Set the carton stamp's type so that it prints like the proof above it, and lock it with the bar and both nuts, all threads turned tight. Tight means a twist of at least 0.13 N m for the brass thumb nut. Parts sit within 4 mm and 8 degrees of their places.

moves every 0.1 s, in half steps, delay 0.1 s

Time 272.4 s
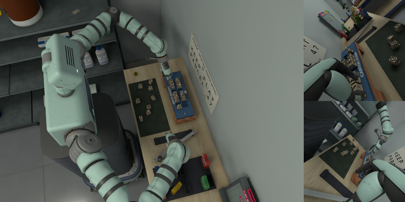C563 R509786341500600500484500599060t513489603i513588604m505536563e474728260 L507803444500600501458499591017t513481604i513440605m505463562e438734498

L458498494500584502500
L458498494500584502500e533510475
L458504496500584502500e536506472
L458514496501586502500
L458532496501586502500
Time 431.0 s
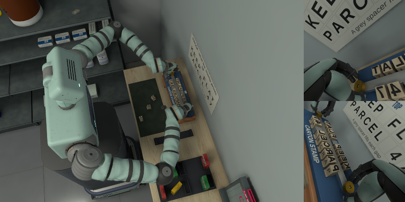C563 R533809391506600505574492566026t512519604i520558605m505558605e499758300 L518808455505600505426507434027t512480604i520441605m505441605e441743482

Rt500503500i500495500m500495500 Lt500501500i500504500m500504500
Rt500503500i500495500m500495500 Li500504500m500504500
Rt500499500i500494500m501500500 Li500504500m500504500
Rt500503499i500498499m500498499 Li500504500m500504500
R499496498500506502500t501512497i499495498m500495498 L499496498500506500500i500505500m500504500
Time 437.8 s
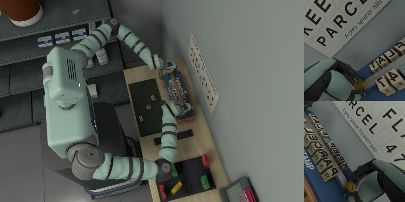C563 R533809391506600503591493540017t510522604i520551604m505554605e498762307 L517809456506600504408507461018t514478604i520446605m505449604e435740486

R500496498500548500500t506519495i499493498m499488495 L499496498498546500500t498485495i499509497
R500496498500548500500t507521493m499487494 L501496496500548498500t497483495i499511497m500505498
R500496498498548500500t509521493 L501496496500548500500t496481494i499512496m500506497
R501496496499546498500t510521493m499486494e486508548 L500496494500546500500t496480493i499513496
R500496494500542498500t511521493 L500496494500542500500t494481493
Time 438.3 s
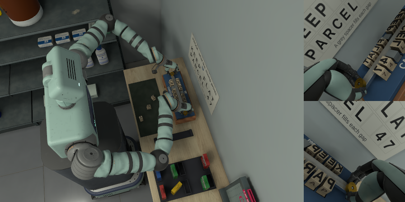C563 R533809392506600500600494497015t506523603i520548604m507554606e494766319 L517809456507600500400507503015t518476604i520446606m504451603e432735489

R500496494500532500500 L500494492500532500500i498514495m501504498
R500496494500520500500t514520493m498485493 L500494492500520500500t491481493m501503499e514480495
R500496494500510500500 L498494491500512500500
Rt516520493i499497499m497484492 Lt488481493m500501499
hold
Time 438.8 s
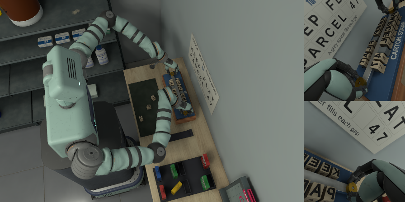C563 R533809392506600498597493477014t505524603i520547604m508554606e492767324 L518809457507600498403507524014t521476604i519445606m505453603e433731488

hold
Rt509511498i499499500m500491497 Lt495491498i500508498m501500500
Rt499500500i500499500m503500500 Lt501500500i500501500
Rt499499500i500500499m501501501 Lt500501500i500499500m500499500
Rt500499500i500501500m501502500 Lt499501500i499498500m500498500
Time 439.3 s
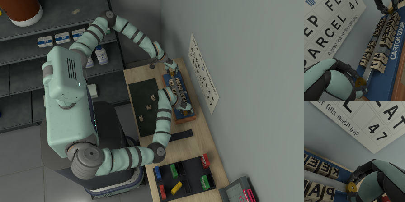C563 R534809392506600498597493477017t504522603i520548604m507555606e492767324 L518809457507600498403507524016t523477604i520445606m504453603e433731488

R498496493t502499500i500502500m500502500 Lt498502500i500498500m500496500
Rt502498500i500503500m501503499 Lt498503500i500497500m500495501
Rt505492500i500512500m500507499 Lt494508500i500494499m501486501
Rt506493500i500515500m499506499 Lt493507501m501484502
Rt506497501i499513501 Lt493503500m501486501
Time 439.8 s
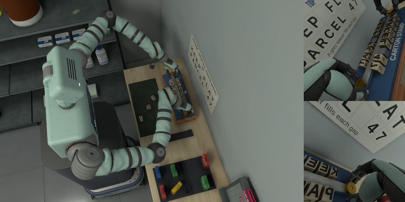C563 R534809391506600498597493476024t505519603i521552604m507559606e492767324 L518808456507600498403507525024t521481604i519441606m504448604e433731488

Rt504500501i499505501m499501500 Li501499500m501495501
Rt503501501i499500501 L498498500t497499500m501500500
Ri500498500 Lm500502500
hold
hold
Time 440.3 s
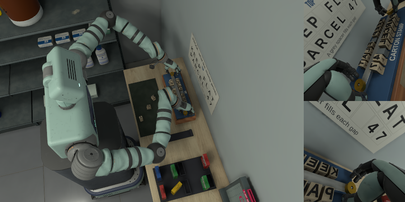C563 R534809391506600498597493476034t512516605i520562605m506563605e492767324 L518808456507600498403507525034t513484604i520438605m505437605e433731488

hold
hold
R499496498500486498500 L497498497500484500500
R499496498500468498500 L497496497502466500500
R499496496500442500500 L499494496502442500500
R498494493500418502500 L500494494500418498500
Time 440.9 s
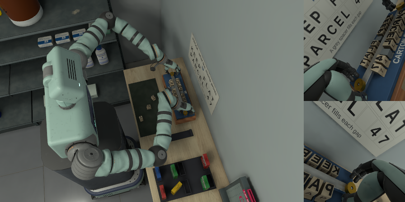C563 R534809391507600500600493501034t512516605i520562605m506563605e495766317 L517808456506600500400506500034t513484604i520438605m505437605e432735488

R498494493501408502500e527460416 L500494494500408498500
R498494493502410500500 L500494494500410498500
R499492496502430500500 L499494496502430499500
R500494498502454500500 L499496498502454500500e534510478
R498496500502478500500 L499496498502478500500
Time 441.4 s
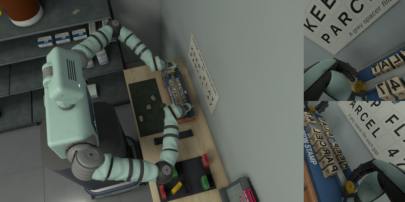C563 R534808390506600504576493565034t512516605i520562605m506563605e500758301 L518808455506600504424507436034t513484604i520438605m505437605e441743483

R498496500
hold
R499496498500500500500 L497496497500500500500
hold
Rt500503500i500498500m500497500 L498498500t500497500i500502500m500502500
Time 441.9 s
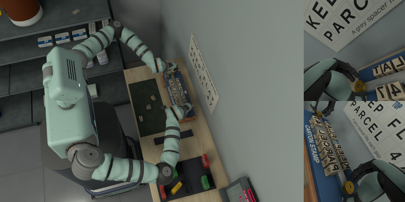C563 R533808390505600505574493567034t512516605i520562605m506563605e500757300 L518808455505600505426508434034t513484604i520438605m505437605e442743482

R496502499t500505500i500496500m500495500 L498502500t500495500i500504500m500504500
R496504501t500505500m500495500 L496504499i500504500m500504500
R496502499t500505500i500496500m500495500 L496502499t500496500i500504500m500504500
Rt500505500i500496500m500495500 Lt500496500i500504500m500504500
Rt500502500i500496500m500495500 Lt500496500i500504500m500504500
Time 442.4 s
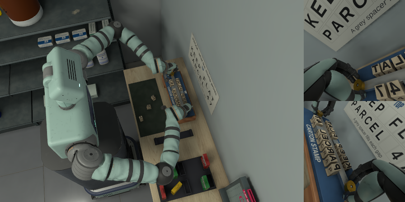C563 R533809391505600505574493567023t512521605i520557605m506556605e499758300 L517809455505600505426507434024t513479605i520443605m505442605e442743482

Rt500499500i500496500m500494500 Lt500501500i500504500m500504500
Ri500496500m500499499 L498498500i500504500m500504500
R498498500i500496500 Li500499500m500504500
Rt501507499i500499500m499496499 Lm500505500
Rt502519495i499494498m499490497 Lt500493499i499503499m500502499
R497498497500506500500t503528490i498489496m499486495 L497496497500506500500t501482495i498509498m500506497
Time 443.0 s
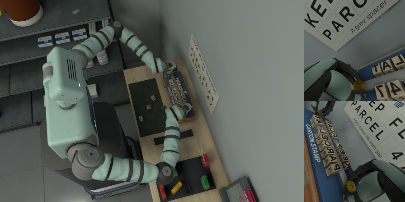C563 R533809391505600505574493566021t512520605i520553605m506554605e499758300 L517809456505600505426507434022t513480605i520445605m505447605e441743482

R498498500500514500500t503530488i498486495m499485493 L497496497500514500500t502476492i498512496m500509495
R498498500500526500500i498485495m499484493 L498496500500526500500t501482494i499510497
R498496500500536500500i498486495 L500496500500538500500t502482494i499511497
R498496500500544500500 L500496500500544500500t501481494i498511497m499510496
R500498500500546500500e493512537 L499496498500546500500t500478492i498512496m499510496
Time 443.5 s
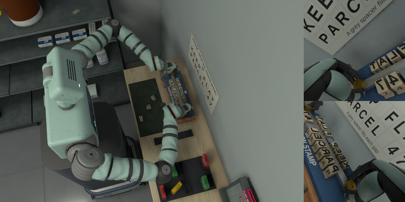C563 R533809391506600503587493548016t511524604i521552605m504553606e498762305 L517809456506600504412507453017t515476604i520446605m506448604e436741486

R500498498500546498500 L499496498500546500500t499475490i498514495m499510495
R500496498500548498500 L499496496500548500500t498474489i498515494m500510495
R501496496500548500500t511528488i498490496m500483492 L499496496500548500500t496474489
R501496496500548500500 L499496496498548500500t494475490i498516494
R500496494500546500500t515529488m499483491e488510548 L500496494500546500500
